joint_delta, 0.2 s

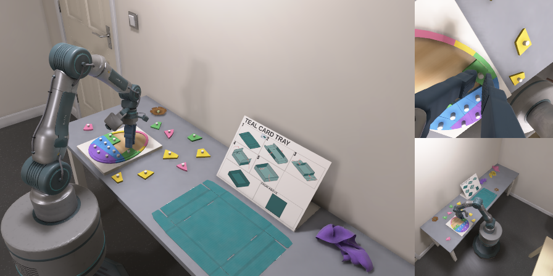R joints 4 24 113 -7 61 -106, 444 -56 822, -30 -8 -95, -91 -26 31, 16. Torso joints 21. Base. Camera -598 -843 1768, 76 29 -57, 39 -92 5

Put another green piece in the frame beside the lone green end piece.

R489542421496535479502
